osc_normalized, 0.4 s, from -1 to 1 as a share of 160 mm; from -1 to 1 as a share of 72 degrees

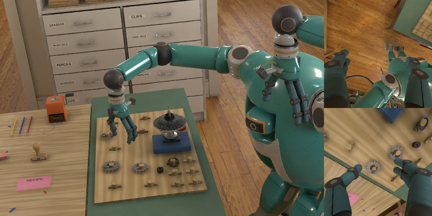R 544 -315 132, -2 3 -100, -39 92 3, 73, tips 0 -46 145, 12 44 146, -12 44 147. L 302 320 470, 0 0 -100, 0 -100 0, 126, tips 0 75 145, 12 -74 147, -12 -74 147. Base. Camera 1024 1226 1092, -34 -81 -47, -90 42 -7

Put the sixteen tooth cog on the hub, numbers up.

[0.350, 0.016, -0.413, -0.003, 0.004, 0.100, -0.15, 0.000, 0.000, 0.000, 0.000, 0.000, 0.000, 0.000, 0.000, 0.000, 0.000, 0.000, 0.000, 0.000, 0.000, 0.000, -1.00, 0.000, 0.000, 0.000, 0.000, 0.000, 0.000, 0.000, 0.000, 0.000, 0.000, 0.000, 0.000]
